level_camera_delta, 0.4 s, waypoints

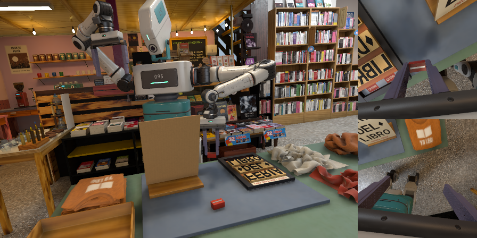R -295 -60 861, 0 100 0, -98 0 19, 128. L 126 335 812, -1 100 0, -99 -1 17, 39. Base. Camera 423, -2 20 98, 100 8 0

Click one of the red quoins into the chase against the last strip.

R500500501500500500500 L585507527500462500490 B501500500
